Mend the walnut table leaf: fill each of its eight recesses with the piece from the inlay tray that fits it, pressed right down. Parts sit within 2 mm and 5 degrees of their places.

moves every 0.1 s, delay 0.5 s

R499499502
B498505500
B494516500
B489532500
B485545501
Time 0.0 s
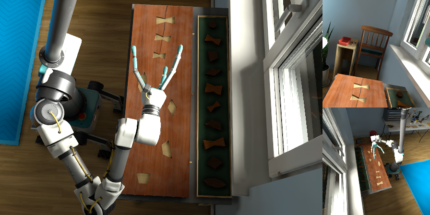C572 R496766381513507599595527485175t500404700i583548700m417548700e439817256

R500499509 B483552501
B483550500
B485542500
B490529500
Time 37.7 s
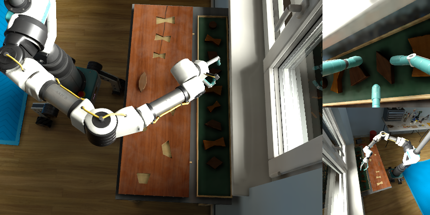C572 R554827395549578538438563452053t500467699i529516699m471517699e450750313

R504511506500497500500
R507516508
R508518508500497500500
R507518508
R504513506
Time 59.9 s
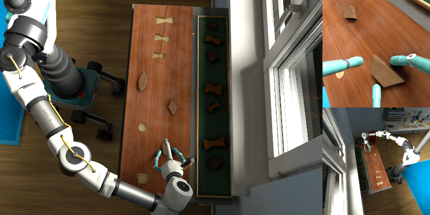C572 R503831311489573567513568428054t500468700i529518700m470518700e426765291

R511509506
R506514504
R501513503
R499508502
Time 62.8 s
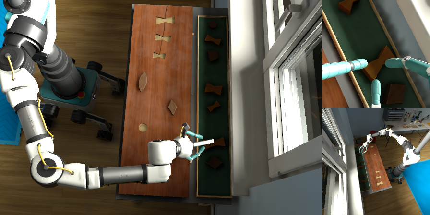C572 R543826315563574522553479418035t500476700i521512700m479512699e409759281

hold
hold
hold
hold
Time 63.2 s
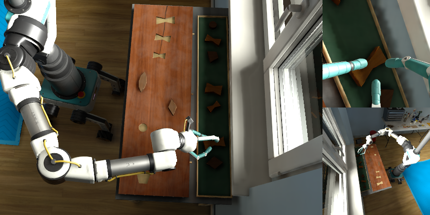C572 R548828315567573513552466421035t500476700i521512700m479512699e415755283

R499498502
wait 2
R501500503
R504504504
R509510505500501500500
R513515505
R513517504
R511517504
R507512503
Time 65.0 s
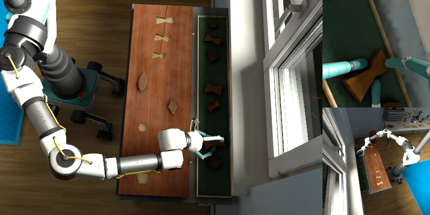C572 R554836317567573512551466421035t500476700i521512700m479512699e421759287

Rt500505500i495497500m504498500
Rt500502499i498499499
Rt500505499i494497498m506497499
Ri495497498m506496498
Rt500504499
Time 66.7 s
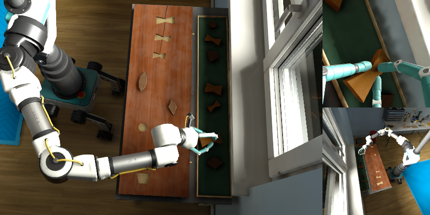C572 R548826320568573512551466421014t500484699i508505698m487509700e416755284

R473499587500503501500
R473498587500503500500
R472498587500503500500
R473499587500503500500e548498545
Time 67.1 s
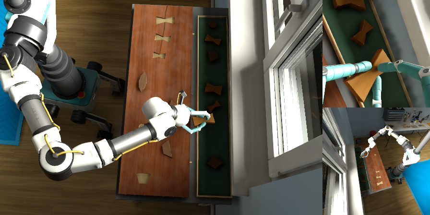C572 R542823339567573511549466420014t500484699i508505698m487509700e419747286

R473498587500503501500e549497551
R473498587500503500500e549498558
R472498587500503500500e547500564
R472499587500503500500e545503573
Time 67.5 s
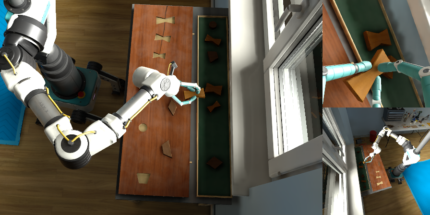C572 R532823370568573508546466418014t500484699i508505698m486508700e431744294

R472499587500503500500e540504576
R472500586500503500500e535506581
R473502583500503500500
R474504579500503500500
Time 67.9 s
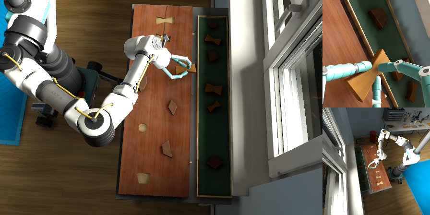C572 R524823399568573506544466417014t500484699i508505698m486508700e448743311

R479506566
R483506551500502499500
R489504531
R494502517
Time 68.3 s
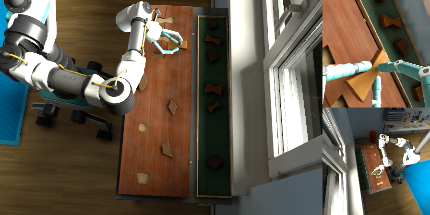C572 R515823427568573503541466415014t500484699i508505698m486508700e462744336

hold
R499500502
R499500501
hold
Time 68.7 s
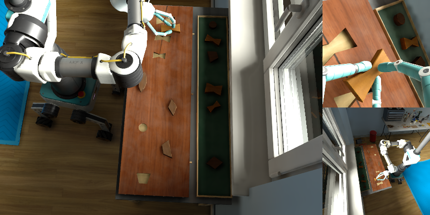C572 R509825448568573501538466414014t500484699i508505698m486508700e468747360

hold
hold
hold
hold
R500500500
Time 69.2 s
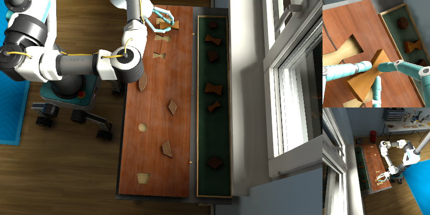C572 R508826451568573501538466414014t500484699i508505698m486508700e469748365

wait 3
R497500506
R495502514
R491504525
R489506533
R489508533
R491510527
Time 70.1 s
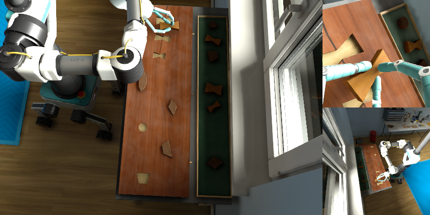C572 R508826451568573501538466414014t500484699i508505698m486508700e469748365

R494510516
R497509508
R498507502
R499505501t500502499m503496498
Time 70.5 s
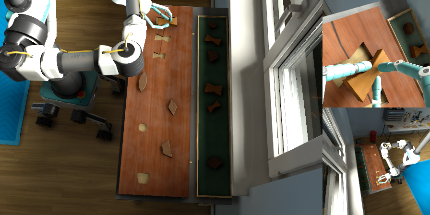C572 R506827457568573501538466414014t500484699i508505698m486508700e469750371

R499504501t500501500m501499500
R499503501t500499500m499500500
Rt500499500i501501500m499501500
Rt500498500i502501500m498501500
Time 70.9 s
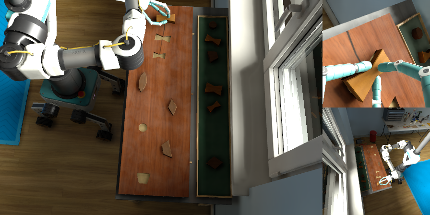C572 R504831463568573501538466414014t500484699i508505698m486508700e469752378

Rt500497500i503502500m498501500
R499500500t500494500i507504500m496502500
Rt500493501i507504501m496501500
Rt500492501i506503501m495501500
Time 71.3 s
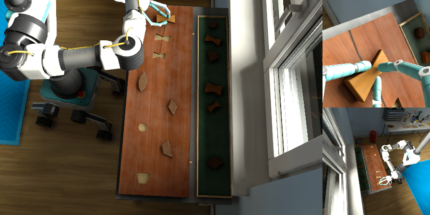C572 R504833464568573501538466414015t500484699i508505698m486509700e469753379

R499496501t500490501i505503501m494502500
R499489501t500490501m494502500
R498484501t500491502m495501501
R498482502t500497501m500500501
R495485505t500504500m502499500
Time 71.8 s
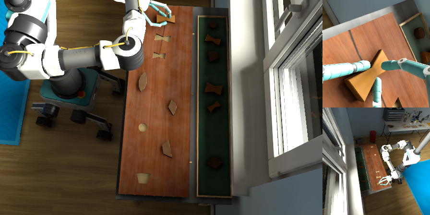C572 R504833464568573501538466414024t500481699i515509698m483511699e469753379

R492490508t500506499
R490496510
R490503510
R493509507
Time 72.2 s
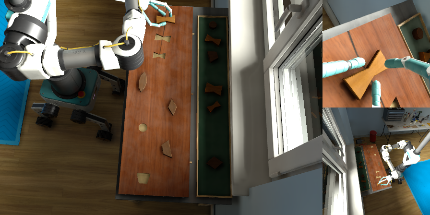C572 R504830464568573501538466414039t500471700i520511699m477513699e469752378

R496514505
R498514502
hold
hold
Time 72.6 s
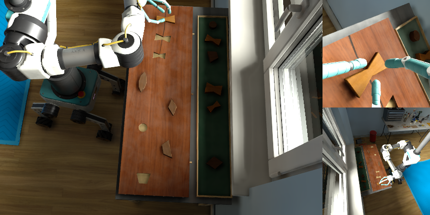C572 R502827465568573501538466414035t500476699i520511699m479512700e468750380

Rm494498502
Rm492498502
Rm491497503
R500500501t500497500i503502501m487499503
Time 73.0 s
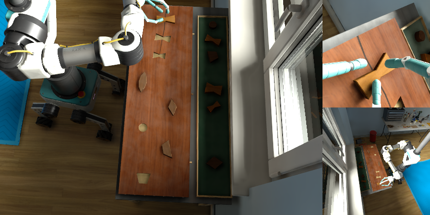C572 R500830467568573501538466414034t500476699i520511699m480512699e468752383

R500494501t500492500i508505501m480502503
R501487501t500491500i509505500m476503502
R504480499500498501500i506503500m476504502
R511477497500496501500m481504502
R526480493500491501500m492502501
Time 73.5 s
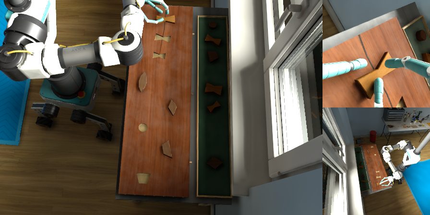C572 R500831467568573501538466414032t500476699i520512699m485513698e468753383

R542485491500486501500m508500499
R559491486500482502500m512499499
R571496484500479503500m510499499
R577498482500477503500
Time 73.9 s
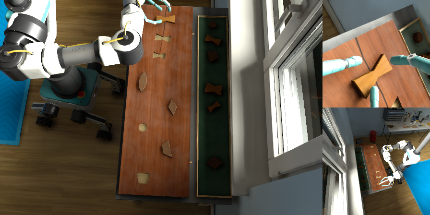C572 R501827467568573502539466414059t500466699i529517700m462516700e468751382

R580500482500476503500
R579503482500477502500m501500500
R575506484500480501500
R562509487500485501500
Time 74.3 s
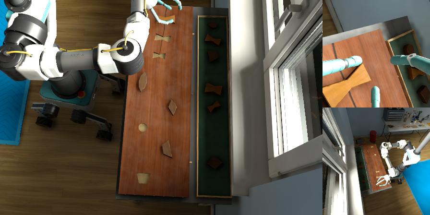C572 R515823465565575511552466422056t500466699i529517700m468517700e469748371

R548509491500490500500
R529507495500494500500
R515505498
hold
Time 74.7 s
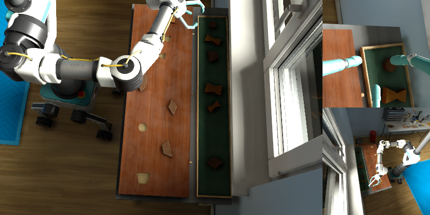C572 R540824460557578527572468438055t500466699i529517700m470517700e468751358

hold
hold
hold
R500502502
